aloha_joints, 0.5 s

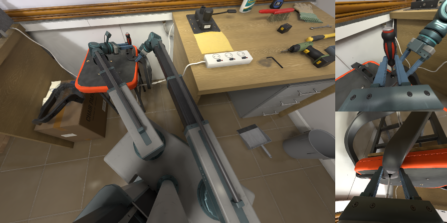R joints -54 233 238 36 -66 -65, 507 692 592, -21 64 -74, -94 -35 -4, 47. L joints 70 113 113 70 -78 94, 492 728 690, 94 -13 -33, -13 -99 1, 20. Torso joints 280. Camera 11 40 1211, 36 27 -89, 59 -81 0
[1.214, 0.113, 0.113, 1.227, -1.363, 1.649, 0.25, -0.951, 0.233, 0.238, 0.627, -1.158, -1.127, 0.59, 0.280]

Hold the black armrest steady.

[0.999, 0.047, 0.047, 0.730, -0.465, 2.356, 0.00, -0.952, 0.232, 0.238, 0.623, -1.149, -1.109, 0.47, 0.281]
